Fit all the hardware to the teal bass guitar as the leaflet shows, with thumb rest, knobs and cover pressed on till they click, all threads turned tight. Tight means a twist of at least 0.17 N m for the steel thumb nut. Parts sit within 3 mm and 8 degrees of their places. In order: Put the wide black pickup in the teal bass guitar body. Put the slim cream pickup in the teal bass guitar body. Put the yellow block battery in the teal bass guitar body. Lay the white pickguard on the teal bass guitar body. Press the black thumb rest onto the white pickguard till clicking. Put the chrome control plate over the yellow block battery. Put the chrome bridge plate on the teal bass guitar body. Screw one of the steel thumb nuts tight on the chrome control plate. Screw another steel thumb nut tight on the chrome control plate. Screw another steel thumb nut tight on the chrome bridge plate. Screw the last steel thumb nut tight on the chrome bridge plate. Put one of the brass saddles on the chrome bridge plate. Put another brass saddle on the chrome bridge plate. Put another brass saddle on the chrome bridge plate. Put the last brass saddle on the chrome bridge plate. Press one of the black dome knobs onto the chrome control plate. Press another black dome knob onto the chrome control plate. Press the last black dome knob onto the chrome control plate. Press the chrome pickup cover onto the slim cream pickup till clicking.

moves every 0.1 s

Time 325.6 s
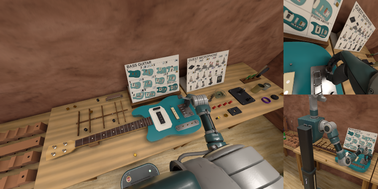C553 R589672358501600499532501595025t514526624i523566625m506566625r490542558l479540553e583625252 E483553

R499499499501450501500r500500502l500500501
R501499500501454501500r500500501
R502499500501457501500t500499500e529468520
R502499500501457501500
R501499500501456501500i500498499
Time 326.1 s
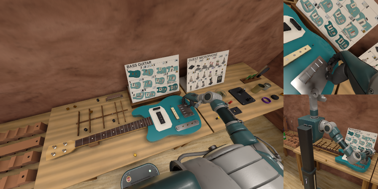C553 R588672358500600499442501581026t515527624i524570626m506566625r490541560l478540554e603607259 E483553

R500499500501455501500t499499500
R499500499501450500500i500493498
R499500497500445500500t499502500i500496499m500499501r500499506l501499506
R499500495499448500500t500504500i501497499m500496500
R499500492498459501500t500504500i503497499
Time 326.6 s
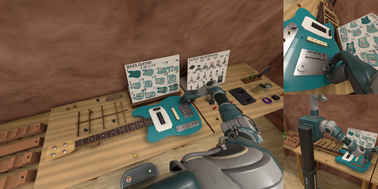C553 R588672359500600502400500507025t515529624i519574626m506564625r490540565l479538559e597603281 E483553

R500499488498487500500t500504500i504499499m500495500r500500502
R501499486497517500500t500503500i505500500m501496500
R502499486497540500500t500499500m501500500
R501499489498551500500t501505499i504495500m500499499r500500499l500501499
R500500496499554500500t503513496i500493499m500495497r500500497l500500497
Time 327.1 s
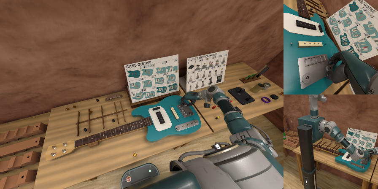C553 R588672358501600500417501556022t515532624i523573626m506566626r490540566l479539559e601605271 E483553

R498500500499553501500t502516494i499492498m500489495l501500497e500516458
R498500500500550501500t502513496r500500497l501500497e483530463
R499500500500549500500t502514495i500496499m499488496r500500497l501501497e475532470
R499499500500548500500i500498500m499489497r500500497
R499500500500550500500r500500497l500500498e459535487
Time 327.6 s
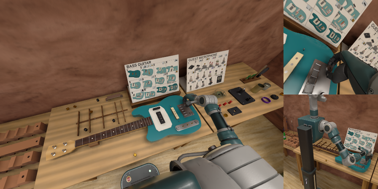C553 R588672358500600499492500600017t516533623i523567624m506564626r490540561l479540555e595617253 E483553

R499500501500552500500r500500497l500500498
R500500501499556500500
R500500501499558499500t500515496m500491497r500501498l500501498
R500500501499559499500
R501500501499559499500e448508540
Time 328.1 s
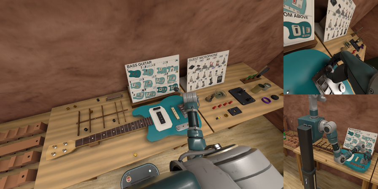C553 R589672358499600500581501558017t516533624i523566624m507563626r491541558l479540552e564633259 E483553

R501501501499559499500t499516495r499501499l500501499e460498547
R502501500499559499500e475490551
R502500499499559499500
R503501499499559499500r500501499e480477557
R502500499499560499500
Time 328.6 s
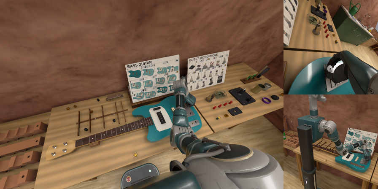C553 R590672358499600501590501456018t513532624i523566624m507563625r490542556l478541551e548628284 E483553

R502500498499559499500t502513496m499494498
R501500497499551500500t501505499m500498499
R501500497499542500500t501500500i500501500m500501500r500499500
R500500497499526500500t501499500i500502500
Ri500503500m500502500
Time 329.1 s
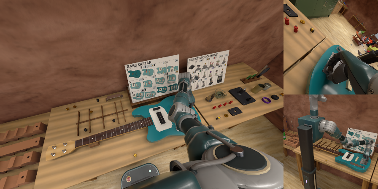C553 R590673357499600500539500408022t513528625i523567624m506563625r490542556l478541551e547612305 E483553

Rt501501499i500501500m500503500
R499499498500501499500
R499499498t501502499m500503501
hold
R499499498500498500500
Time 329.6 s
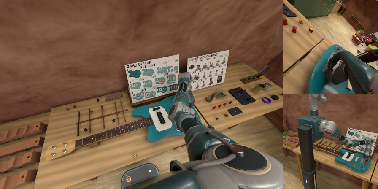C553 R590673357500600500539500408024t514527624i523567624m506565625r490541556l478541551e547612305 E483553

R499499498500486500500t501503500i500498500
R500500498501471500500i500497500m501502501
R500500498501457500500i500496500
R499500498501447500500
R499500498500443500500t499504499
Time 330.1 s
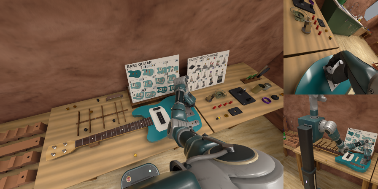C553 R590672357500600500589500454022t516528624i523563624m507566625r490541556l478541551e546624290 E483553

R500500498500442500500t498503499
R500500498501442500500m500501501e533519445
R500500498501442500500t497503499
R500500498501442501500
R500500499501442501500t498503500m500502501e553494457
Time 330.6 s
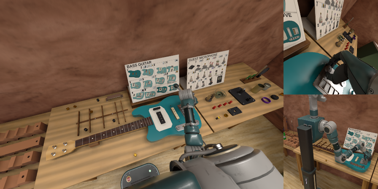C553 R589672358500600499583501555021t514529624i523564624m507565625r490541556l478541551e562633263 E483553

R499500500502442501500
R499499500502442501500i500498499
R498499500502444501500i500497499
R499499500501447501500m500502501
R499499499501452501500t501501500i500495499
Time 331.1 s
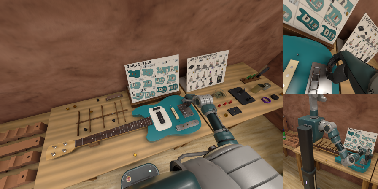C553 R588672358501600499505501600020t512530624i523565624m507565625r490541556l478541551e593618252 E483553

R500499499501455501500
R501500500501457501500t501500499i499496499e522472522
R501500500501457501500i499495499m500502501
R500500499500456501500t501499500m500503501
R500500499500453501500
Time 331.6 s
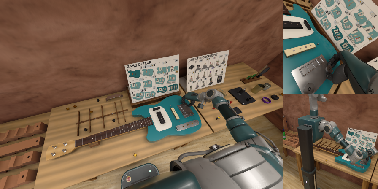C553 R588672358501600500431501572020t514530624i523565624m506565625r490541556l478541551e603605264 E483553

R499500499500448501500i499494498
R499500498500446501500t501503500i501502500m500496500r500499510l501498509
R500500498500452500500t500499500i501503501m500495500
R500500498500470500500i501503501m500494500
R500500498500502500500t499505499i500500501m500498499r500500501l500500501
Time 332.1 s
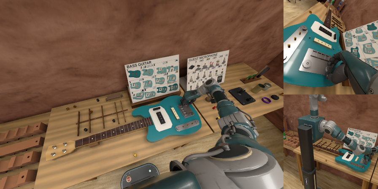C553 R588672358500600500400500499021t516529624i524567625m506562626r490540566l479539560e595602286 E483553

R501500497500530500500t500513497i499496499m500497498r500500497l500500498
R502500497499548500500t501517495i499494498
R500500497499555500500m499494497r500500497l501500497
R499499497500555500500t507516495i499493498m499492497r500500497e513507451
R498499498500552500500t505514496i499492498l501500498e495521457
